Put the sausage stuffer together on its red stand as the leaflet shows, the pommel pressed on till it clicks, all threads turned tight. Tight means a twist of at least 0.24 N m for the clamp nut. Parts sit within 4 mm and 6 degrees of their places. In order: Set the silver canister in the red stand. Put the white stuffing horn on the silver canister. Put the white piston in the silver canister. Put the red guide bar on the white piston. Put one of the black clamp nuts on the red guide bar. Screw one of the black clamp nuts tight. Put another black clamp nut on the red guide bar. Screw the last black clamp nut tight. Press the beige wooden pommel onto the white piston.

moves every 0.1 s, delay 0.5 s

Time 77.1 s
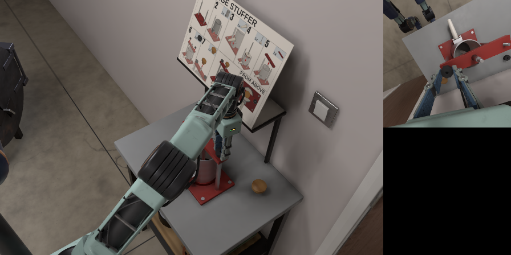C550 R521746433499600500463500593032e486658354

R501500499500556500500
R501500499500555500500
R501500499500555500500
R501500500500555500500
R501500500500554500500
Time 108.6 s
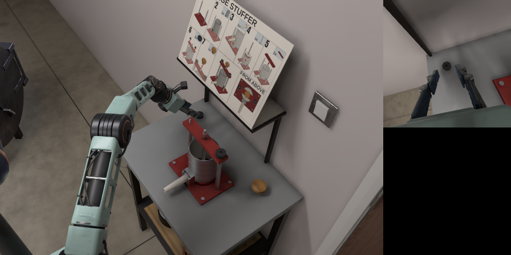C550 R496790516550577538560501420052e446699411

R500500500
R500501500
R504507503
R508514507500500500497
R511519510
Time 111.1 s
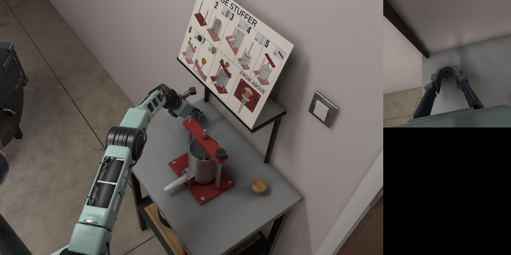C550 R503800521551577539561500421032e451714414

R496457472499494501500
R496457471499493500500
R494458471499492500500
R492457472499492500500
R491458471499491501500
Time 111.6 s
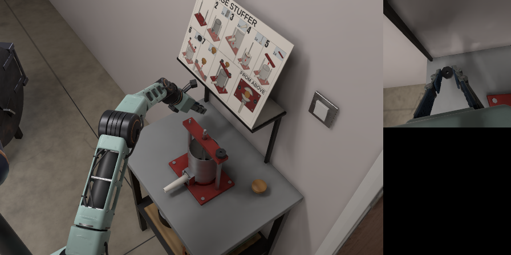C550 R502779511546576545569501428032e451685404

R489460471499489501500
R489463467499489500500
R490467463499490500500
R492473461499491501500
R496478461499492501500
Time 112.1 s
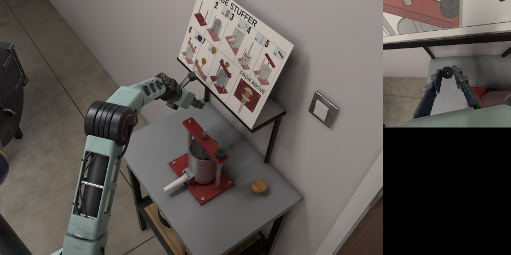C550 R499756495539576552579501439032e453661384

R498486467500493500500
R499494474500494500500
R499503484499496501500
R500507490499497501500
R500506495
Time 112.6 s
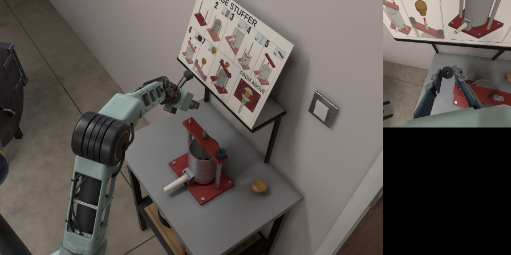C550 R495739475529576558589501454032e454646359

hold
hold
hold
R501505500
R500509500
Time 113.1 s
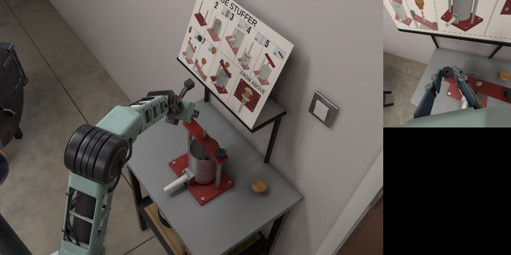C550 R494739466525576560592501461032e455643351

R500508501
R500505501
hold
hold
hold
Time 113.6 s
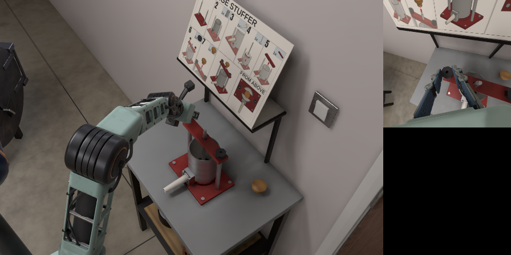C550 R495742466525577559592501461032e456643352

R500501499
R500502499
R500504500
R500506500
R500507500
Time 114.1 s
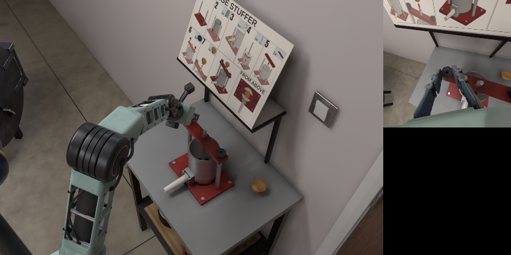C550 R495743466525576559592501461032e456644353

R500507500
hold
hold
R500502500500499500515
hold
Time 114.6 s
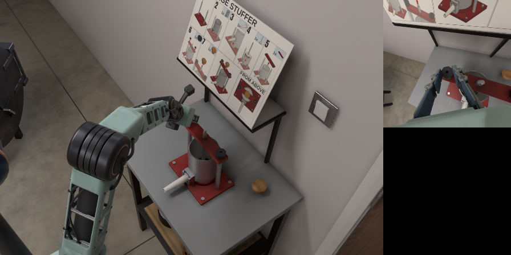C550 R495745466525576560592501461032e456644354

hold
hold
R500500500499499500500
R502500500497493501500
R503499500495486502500e531506491
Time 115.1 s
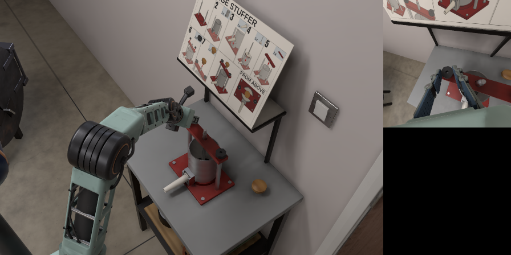C550 R495746466524577560592501461043e456644354

R504499500492481502500
R501499502486473502500
R502498502480466502500
R504498502476460499500
R502499503474456495500
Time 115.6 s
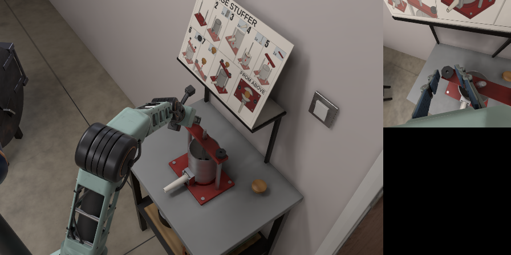C550 R495746466517579558596500471047e463646352

R499501504476454490500
R498502503480453488500
R498501501486453488500
R499501501492453490500
R499501501497454494500
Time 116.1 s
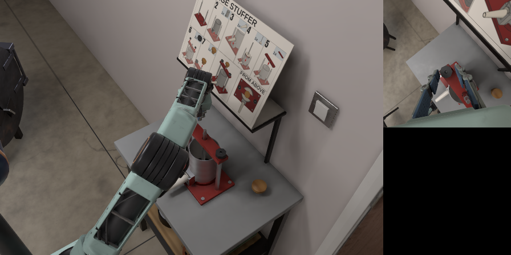C550 R496745467490596526593500537047e485662364

R499501500499455498500
R501501500500459499500
R501501500500463500500
R499501500500467500500
R500501500500474500500
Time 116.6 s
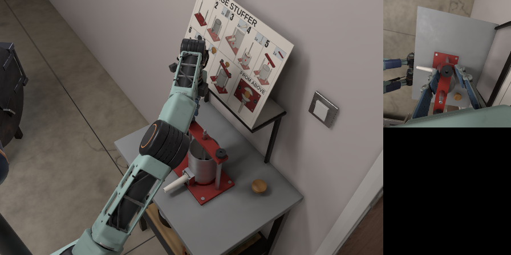C550 R495745468499600500531501595047e483675381

R500500500500486500500
hold
hold
R500500500500500500460
R500500500500500500460
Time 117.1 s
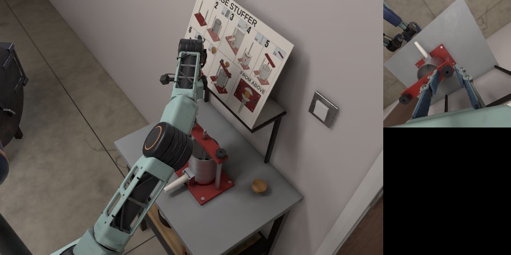C550 R495746468499600499466500594047e485676381

R500500500500501500460
R500500500500501500463
R500500500500500500500
hold
hold
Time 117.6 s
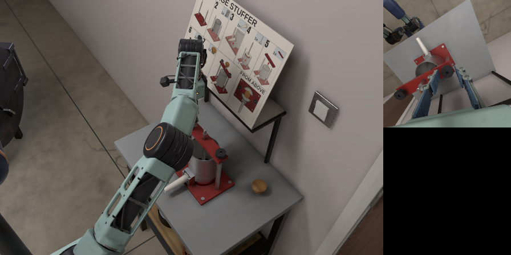C550 R495746468499600499462500593037e485676381

R500500500500515500500
R500500499500539500500
R500500499500554500500
R500500500500556500500e494495500
R500500500500555500500
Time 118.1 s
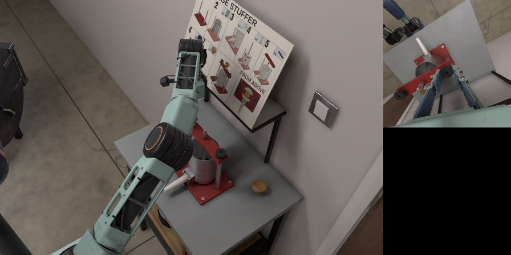C550 R495746468499600499463500593032e485676381

R500500500500555500500
R500500500500555500500
R500500500500556500500
R500500500500555499500
R500500500500554500500
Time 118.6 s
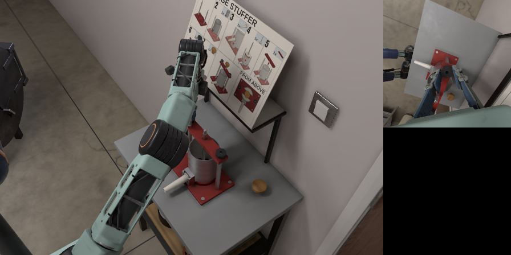C550 R495746468499600500551501586032e482674382

R500500500500556500500
R500500500500556500500e493497502
R500500500500555500500
R500500500500555500500
R501500500500555500500
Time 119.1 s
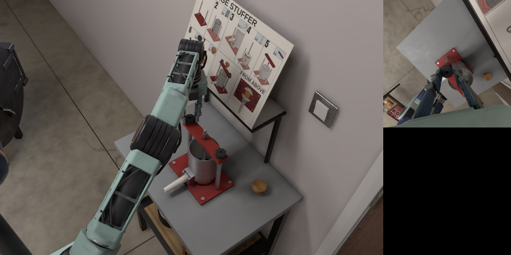C550 R495746468498600500600502501032e477670382

R501500500500555500500
R501500500500556500500
R501500500500556500500
R501500500500555500500
R501500500500555500500
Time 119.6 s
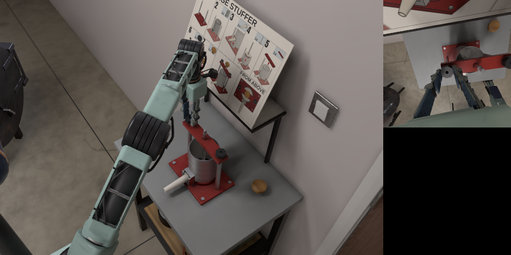C550 R495746468499600501551501414032e472668383

R501500500500556500500e494500503
R501500500500556500500
R501500500500555500500
R501500500500556500500
R501500500500541500500
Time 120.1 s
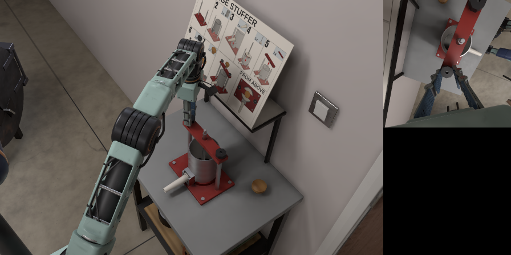C550 R495746468499600501451500413032e466667385

R501500499500519500500
hold
hold
R501500500500500500512
hold
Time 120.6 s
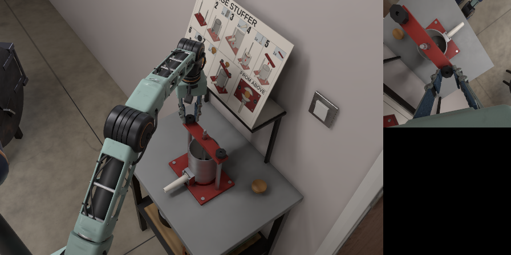C550 R495746469499600500400499491032e462667387

hold
R499500500
R499500500500494500500
R499500500500474500500
R500500499500454500500
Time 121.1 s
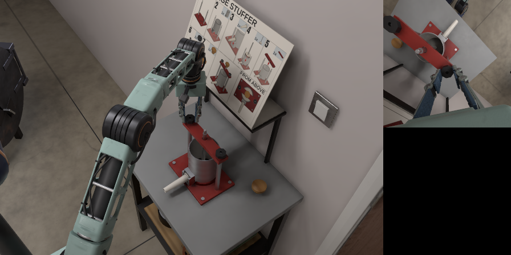C550 R495746469500600500400500495040e462667387

R500500500500445500500
R500500500500444500500
R500500500499444500500
R500500500499444500500
R500500500500444500500e512501495
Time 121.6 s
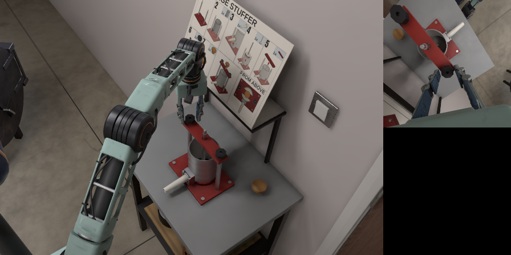C550 R495746468499600500409500459044e464667386

R500500500500444500500
R500500500500444500500
R500501501500444500500
R500501500500444500500
R500500500500444500500
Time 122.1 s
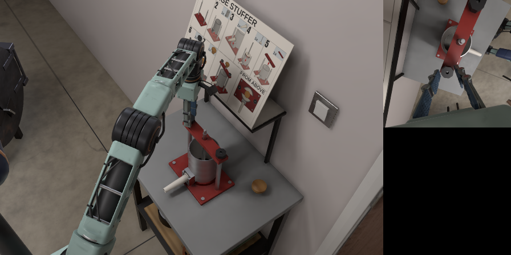C550 R495746468500600500491500400044e469668385

R500500500500443500500
R501500500499444500500
R500500500499444500500e512507498
R500500500500444500500
R500500500500445500500
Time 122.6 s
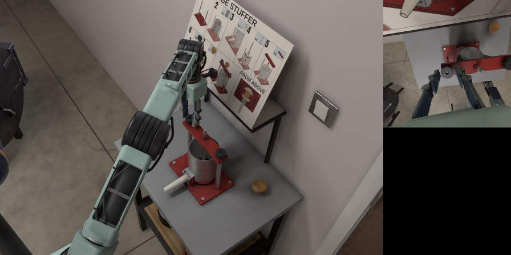C550 R495746468499600501582501443045e473669383

R499500500500445500500
R500501500500444500500
R501500500500444500500
R500500500500444499500
R500500500500444499500
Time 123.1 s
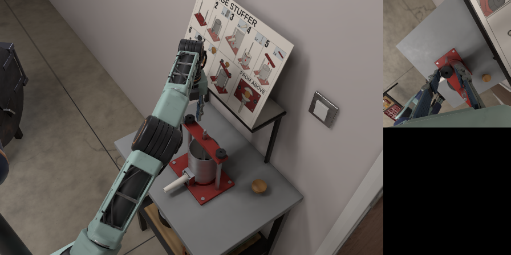C550 R495746468499600500590500544044e479672382

R500500500500445500500e510508499
R500500500499444500500
R500501500499444500500
R500500500500449500460
R500500500500470500460
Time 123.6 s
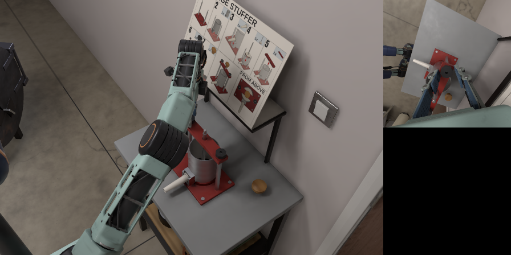C550 R495746468500600500506500600044e483674381

R500500500500490500460
R500500500500499500466
hold
hold
R500500499500505500500
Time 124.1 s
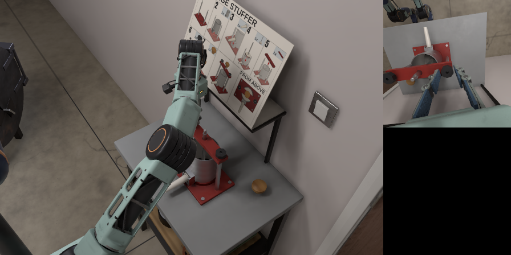C550 R495746468499600500426499567034e487678381

R500500499500525500500e499499500
R500500499500544500500
R500500499500552500500
R500500499500554500500
R500500499500555500500
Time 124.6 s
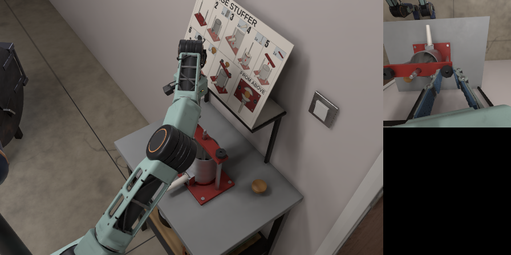C550 R495746469499600500427499568032e487678381

R500499500500554500500
R500499500500554500500
R500499500500553500500
R500499500500554500500e495496501
R500499500500555500500
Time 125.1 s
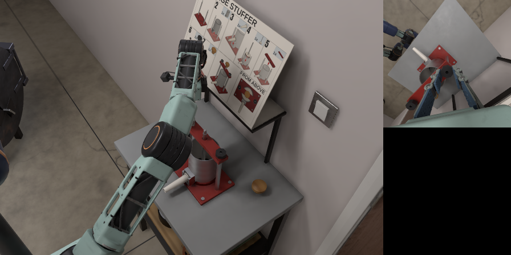C550 R495746468499600500512500599032e483675381

R500499500500554500500
R500499501500554500500
R500499501500555500500
R500499501501554500500
R501499501500554500500
